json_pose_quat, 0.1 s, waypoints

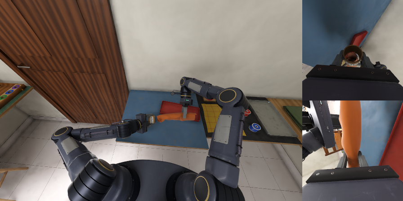R 459 -177 121, -74 2 -67, 67 -1 -74, 32. L 428 36 98, 63 -59 -51, 70 13 70, 53. Base. Camera 50 7 747, 64 5 -77, 8 -100 0
{"right": {"position": [0.459, -0.177, 0.121], "rotation": [0.292, -0.652, -0.639, 0.285], "gripper": 0.032}, "left": {"position": [0.428, 0.036, 0.098], "rotation": [0.492, 0.656, 0.570, 0.052], "gripper": 0.053}, "base": [0.000, 0.000, 0.000]}

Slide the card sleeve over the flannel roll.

{"right": {"rotation": [0.292, -0.652, -0.640, 0.285], "gripper": 0.023}, "left": {"position": [0.434, 0.027, 0.095], "rotation": [0.473, 0.660, 0.580, 0.072], "gripper": 0.050}, "base": [0.001, -0.001, 0.001]}
